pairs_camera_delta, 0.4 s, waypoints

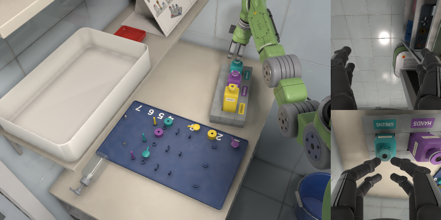R 294 -238 1302, -10 60 80, -27 75 -60, 17, tips 18 -17 147, 18 17 147, -18 16 147, -18 -17 146. L -192 556 844, 7 64 77, 51 -68 52, 126, tips 18 74 147, 18 -74 147, -18 -74 147, -18 74 147. Base. Camera 1873, -7 -64 -77

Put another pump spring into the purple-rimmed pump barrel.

R: position x=-41 y=+12 z=-15 rotation rx=+0.9 ry=-0.2 rz=+3.5 grip=+1 thumb thumb_x=+0 thumb_y=+0 thumb_z=+0 index index_x=+0 index_y=+0 index_z=+0 middle middle_x=+0 middle_y=+0 middle_z=+0 ring ring_x=+0 ring_y=+0 ring_z=+0 | L: position x=+0 y=+0 z=+0 rotation rx=+0.1 ry=+0.0 rz=+0.0 | base forward=+0 left=+0 turn_left=+0.0
